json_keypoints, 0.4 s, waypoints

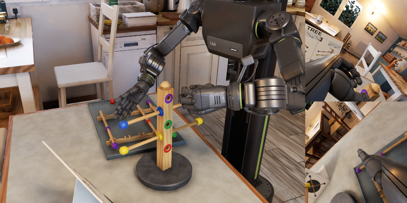R 606 47 148, 46 84 -29, 64 -54 -54, 23, tips 46 87 62, 22 118 85, 4 129 85, -15 122 82, -34 103 71. L 624 311 308, 1 -98 -21, -100 -1 2, 16, tips 13 -7 104, 17 -34 96, 4 -37 96, -8 -33 88, -20 -40 88. Base. Camera 1090 821 611, -53 -73 -44, -81 59 0
{"right": {"points": [551.5, -54.0, 182.8, 592.4, 58.4, 159.6, 620.2, 35.2, 136.1], "thumb": [46.1, 87.4, 62.2], "index": [21.9, 117.5, 85.2], "middle": [3.8, 128.6, 85.5], "ring": [-14.6, 121.6, 81.8], "little": [-33.5, 103.3, 71.2]}, "left": {"points": [623.5, 428.0, 333.2, 606.3, 310.5, 308.6, 642.4, 310.9, 307.7], "thumb": [12.7, -7.0, 104.5], "index": [17.1, -34.3, 96.4], "middle": [3.7, -37.2, 96.5], "ring": [-8.5, -33.0, 87.9], "little": [-20.0, -39.5, 88.2]}, "base": [0.0, 0.0, 0.000]}

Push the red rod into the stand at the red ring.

{"right": {"points": [556.1, -49.4, 197.8, 590.9, 64.1, 169.9, 621.2, 41.7, 149.4], "index": [22.1, 120.2, 81.5], "middle": [3.7, 128.2, 86.2], "ring": [-14.5, 121.7, 81.7], "little": [-33.6, 102.6, 72.0]}, "left": {"points": [599.9, 404.0, 327.2, 583.1, 286.5, 302.6, 618.2, 286.9, 301.7], "thumb": [12.6, -6.9, 104.5], "index": [16.9, -33.7, 96.0], "middle": [3.9, -35.5, 95.7], "ring": [-8.3, -28.6, 83.4], "little": [-17.8, -36.2, 84.3]}, "base": [0.2, -0.2, 0.001]}
